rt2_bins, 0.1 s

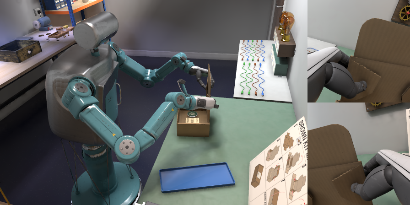R 640 -45 936, 21 79 -58, 97 -26 0, 2, tips 14 39 122, 17 54 124, 4 57 124. L 638 114 934, 24 -78 -57, -96 -30 0, 5, tips 14 -38 122, 21 -57 123, 4 -60 124. Base. Camera 569 -1071 1582, -16 84 -52, 99 13 -8

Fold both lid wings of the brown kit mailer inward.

0 128 128 128 128 128 128 255 129 134 123 128 124 125 128 126 126 128 128 128 128 128 128 255 128 126 127 128 130 128 128 129 128 128 128 128
